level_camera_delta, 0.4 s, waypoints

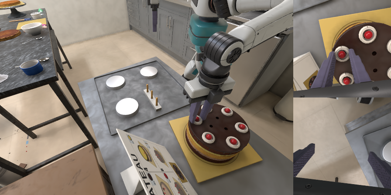R 43 327 1000, 0 100 0, -8 0 -100, 128. L 164 410 297, 0 100 1, 97 -1 26, 32. Base. Camera 545, -3 71 70, 100 5 0

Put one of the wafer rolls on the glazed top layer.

L472483532500500500492 B500500500
